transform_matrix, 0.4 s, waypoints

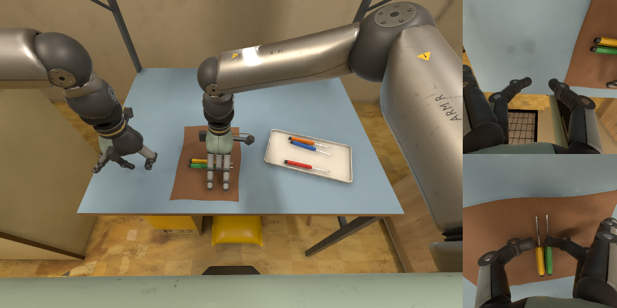R 487 30 10, -11 1 -99, -99 7 11, 14, tips 0 -17 128, 23 98 133, 0 15 130, -23 97 134. L 430 250 91, 0 0 -100, -2 -100 0, 28, tips 0 24 145, 23 -103 129, 0 -22 147, -23 -103 129. Base. Camera 127 1 576, 57 -1 -82, -1 -100 0
right matrix: -0.067 -0.992 -0.107 0.487 -0.998 0.066 0.013 0.030 -0.005 0.108 -0.994 0.010; gripper: 0.014; thumb: 0.000 -0.017 0.128; index: 0.023 0.098 0.133; middle: 0.000 0.015 0.130; ring: -0.023 0.097 0.134
left matrix: 1.000 -0.024 -0.004 0.430 -0.024 -1.000 -0.004 0.250 -0.003 0.005 -1.000 0.091; gripper: 0.028; thumb: 0.000 0.024 0.145; index: 0.023 -0.103 0.129; middle: 0.000 -0.022 0.147; ring: -0.023 -0.103 0.129
base: 0.000 0.000 0.000

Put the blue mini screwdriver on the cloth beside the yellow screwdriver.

right matrix: -0.067 -0.992 -0.107 0.489 -0.998 0.066 0.012 0.030 -0.005 0.108 -0.994 0.014; thumb: 0.000 -0.018 0.129; index: 0.023 0.104 0.127; ring: -0.023 0.102 0.129
left matrix: 1.000 -0.024 0.003 0.430 -0.024 -1.000 0.000 0.250 0.003 0.000 -1.000 0.090; index: 0.023 -0.102 0.129; middle: 0.000 -0.022 0.146; ring: -0.023 -0.102 0.129
base: 0.000 0.001 0.000
